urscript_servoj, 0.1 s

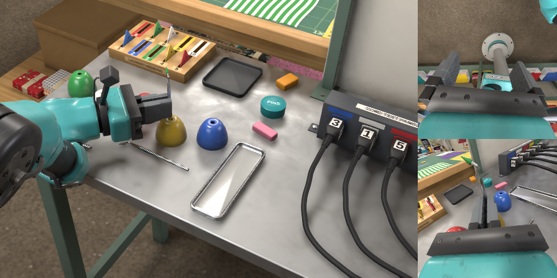R joints -18 77 77 -133 82 -36, 841 25 79, 86 -50 -2, -50 -86 0, 5. L joints -10 16 109 -23 61 23, 537 279 294, 0 0 -100, 0 -100 0, 94. Camera 329 -530 697, 55 48 -68, 67 -74 2
servoj([-0.3157, 1.3496, 1.3469, -2.3217, 1.4241, -0.6262]) # right
rq_move(242) # right
servoj([-0.1820, 0.2847, 1.8980, -0.3965, 1.0595, 0.3951]) # left
rq_move(0) # left

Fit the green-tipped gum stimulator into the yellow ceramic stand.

servoj([-0.3139, 1.3551, 1.3434, -2.3238, 1.4250, -0.6240]) # right
rq_move(254) # right
